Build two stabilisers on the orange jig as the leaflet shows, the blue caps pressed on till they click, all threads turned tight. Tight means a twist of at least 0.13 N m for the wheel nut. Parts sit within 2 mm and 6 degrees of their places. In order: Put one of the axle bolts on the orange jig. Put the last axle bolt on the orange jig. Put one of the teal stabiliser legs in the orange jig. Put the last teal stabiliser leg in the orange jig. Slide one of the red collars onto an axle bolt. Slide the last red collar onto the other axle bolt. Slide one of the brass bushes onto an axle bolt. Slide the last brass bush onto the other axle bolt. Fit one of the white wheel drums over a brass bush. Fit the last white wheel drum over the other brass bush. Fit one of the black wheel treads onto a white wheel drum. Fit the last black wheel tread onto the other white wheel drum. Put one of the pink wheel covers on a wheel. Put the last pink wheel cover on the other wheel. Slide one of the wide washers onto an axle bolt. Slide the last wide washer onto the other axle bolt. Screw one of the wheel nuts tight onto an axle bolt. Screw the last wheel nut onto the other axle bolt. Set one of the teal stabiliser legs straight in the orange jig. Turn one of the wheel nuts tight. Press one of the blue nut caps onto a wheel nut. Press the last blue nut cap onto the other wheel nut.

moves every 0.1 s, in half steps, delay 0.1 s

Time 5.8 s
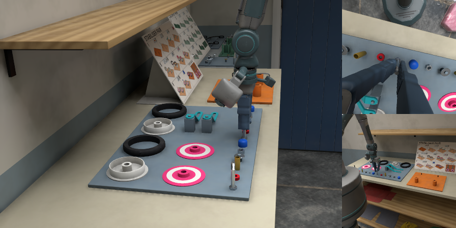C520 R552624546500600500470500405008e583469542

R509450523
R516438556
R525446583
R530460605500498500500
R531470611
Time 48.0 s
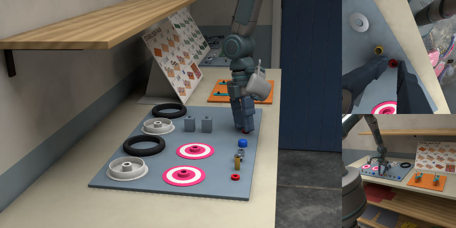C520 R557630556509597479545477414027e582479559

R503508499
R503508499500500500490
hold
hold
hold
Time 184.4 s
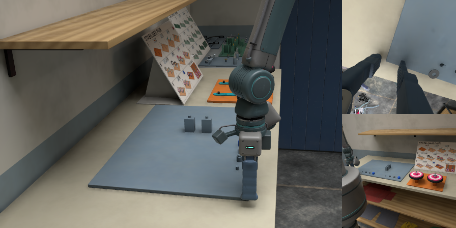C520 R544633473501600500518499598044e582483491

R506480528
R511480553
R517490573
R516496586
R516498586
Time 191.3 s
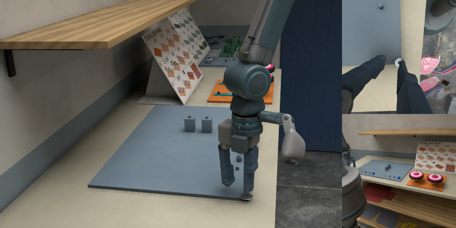C520 R540629465501600500580499440033e584482488

R498496496500576500500
R499498497500576500500
R500498496500578500500
R500498496500578500500
R499496497499576502500
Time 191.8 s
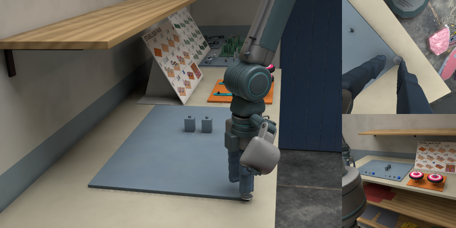C520 R540629464500600500526500403033e584482487

R499498497499576502500
R499498497499576502500
R500498496500576500500
R500498496500576500500
R500498496500576500500
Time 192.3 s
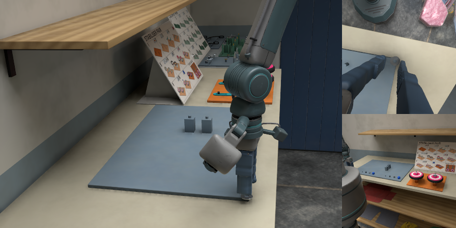C520 R539629463500600500466500406033e584483486

R499502497500574500500
R499502497500570500500
R501502498499546502500
hold
hold
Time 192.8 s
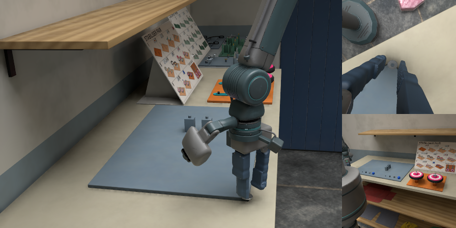C520 R539630461500600501416501446033e584484485

hold
R501498503
hold
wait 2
R502508501
R502520501
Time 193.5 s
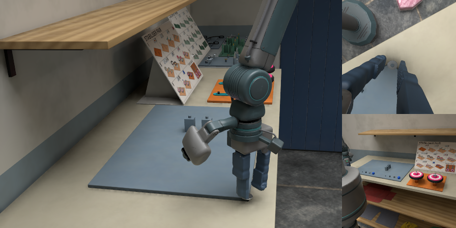C520 R539630461500600501416500446033e584484485

R503524502
R501518503500500500500
R502512504
R502510504
hold
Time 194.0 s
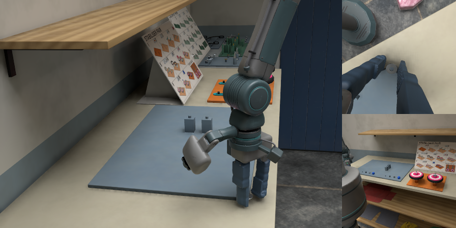C520 R539635462500600501416500446033e582488484

hold
hold
R502498501500500500492
hold
hold
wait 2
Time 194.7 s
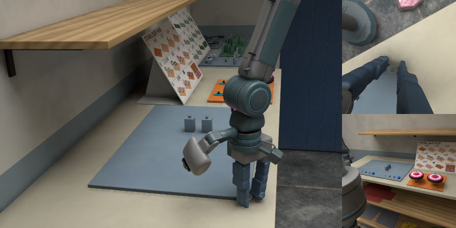C520 R539636462500600501416501446027e582489484

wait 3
R502484501
R501470506
R505462525500496500500
R513466554500492500500
R521468585500488500500
R527470606500486500500
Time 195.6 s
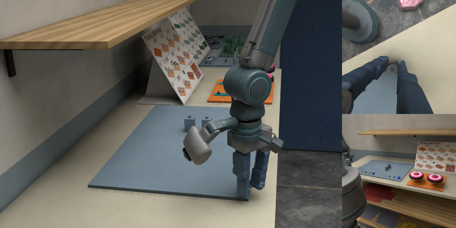C520 R540630466500600501417500444027e584483487

R531472618500482500500
R531474618500482500500
R531474618501482498500
R529474617501484498500
R528476618503482499500
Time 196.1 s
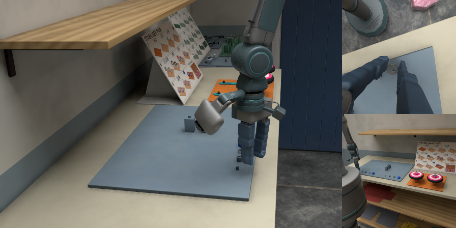C520 R547623494500600500426500433027e584471505

R530478619502482501500
R531478618500482500500
R531478618501484498500
R529480617503482499500
R528480618503482499500
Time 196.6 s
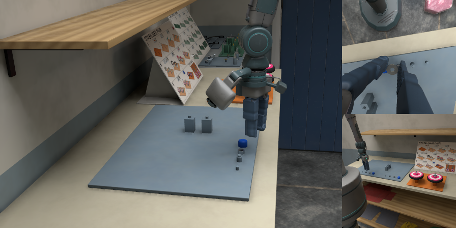C520 R553619520499600499436499423027e587464525

R528480618501482498500
R531480618501482498500
R529480617502482501500
R529482617502482501500
R528482618503484499500
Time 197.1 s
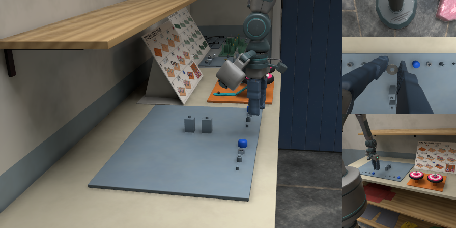C520 R560614552499600499450499413027e593459545

R528482618503482499500
R529482617501482498500
R529482617501482498500
R531484618503482499500
R529484617503482499500
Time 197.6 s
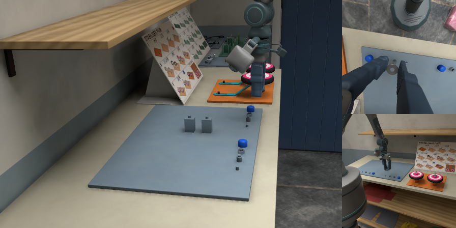C520 R567610581499600498464498407027e601458564

R529484617503482499500
R528484618501482498500
R530486619501482498500
R529488617503484499500
R529490617503484499500
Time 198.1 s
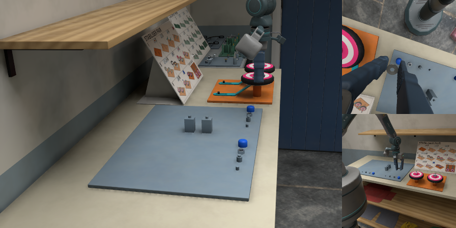C520 R574607611500600498479498402027e610460579

R530490615503482499500
R528494611502482501500
R528498601502484501500
R521506578503488499500
R514510552501492498500
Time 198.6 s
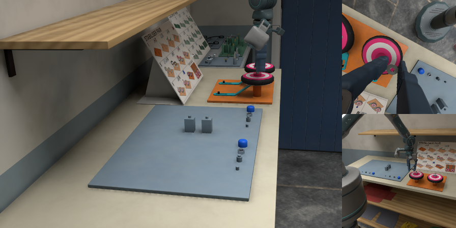C520 R580605637499600498493498400027e617466593

R506508523
hold
hold
hold
hold
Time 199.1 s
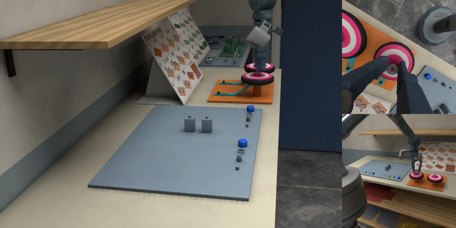C520 R582607647500600498498498400027e618470596

R503498499
hold
R504498498
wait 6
R502500497502500501500
R502504497
R502506497
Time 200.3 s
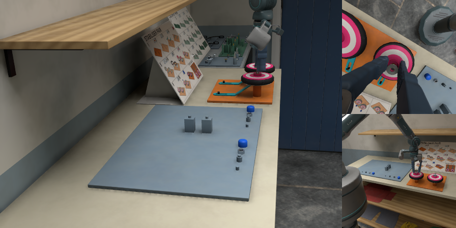C520 R582608647500600499498499400027e618470596

R501506498
hold
hold
hold
hold
hold
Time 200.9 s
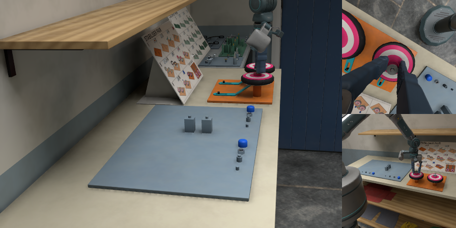C520 R582609646499600499498499400027e618471597

R502498497490500501500
R502498497483500501500
R502502497483500501500
R502504497490500501500
hold
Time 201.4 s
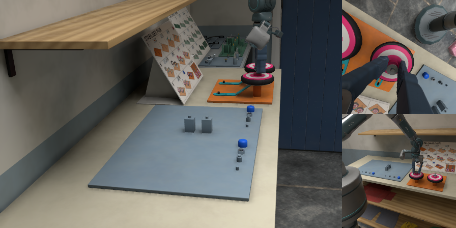C520 R582609646499600491498490400027e618474599

R503498499499500502507
R504498498500500500500
R502498497
hold
hold
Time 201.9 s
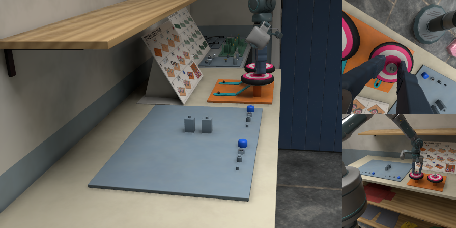C520 R582610646499599489498488401034e618475600

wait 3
R502486497
R502474494500500500490
R496464476499490502500
R489464455497480501500
R482480436496470500500
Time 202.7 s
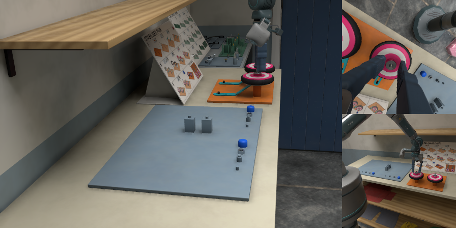C520 R582606644499599488500488401031e619472598

R477498428494466498500
R476516423491464499500
R476520423493462500500
R479524422494462498500
R479526422494462498500
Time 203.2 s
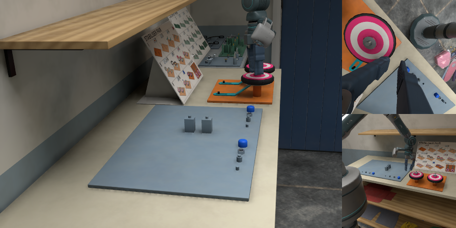C520 R576607627504599484528483405024e613469591

R477530421492464497500
R478534424494464498500
R478536424495464497500
R478538424495464497500
R478542427495464497500
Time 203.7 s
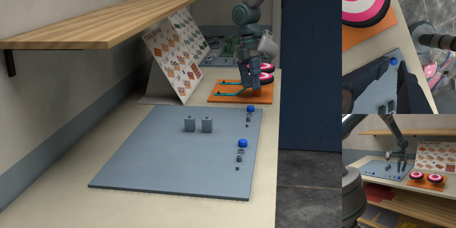C520 R570615608512598482556478420024e602472585

R481544433495466497500
R488540449497476498500
R493532467498484499500
R498518484
hold
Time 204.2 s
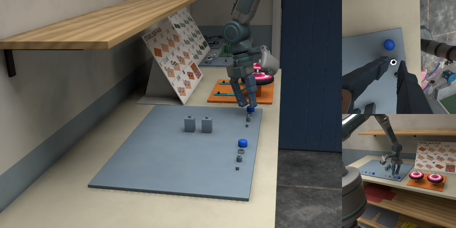C520 R566626594519597482573474437024e592480579

hold
hold
hold
R502512497500506500500
R502526497498512499500
R502530497
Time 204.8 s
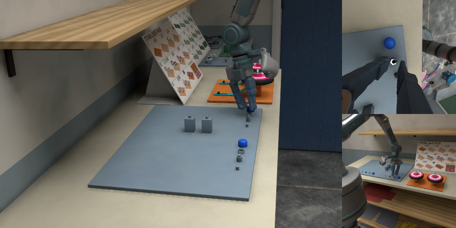C520 R566627593519597482573474437024e591481579

R500520500499504502500
R503512499
R503510499
hold
R504506498500500500477
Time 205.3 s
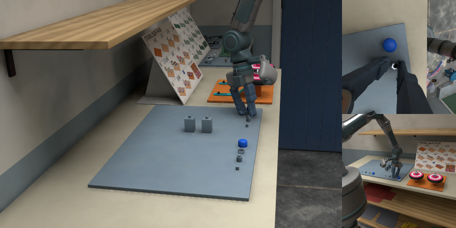C520 R565632593518596481571474434023e590485581

hold
hold
hold
hold
hold
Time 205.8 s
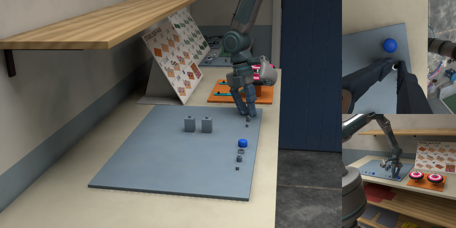C520 R565633593518597481571474434015e590486581

R504478500
R506454509500498500500
R512430534500494500500
R518422557500488500500
R524424580500484500500
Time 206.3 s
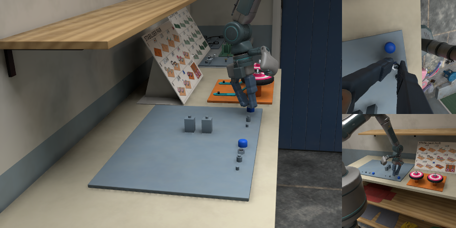C520 R567624598518596481573474436015e593480581

R528432589501482498500
R531440596499482497500
R530446601501482498500
R533452604501480498500
R533456604501480498500
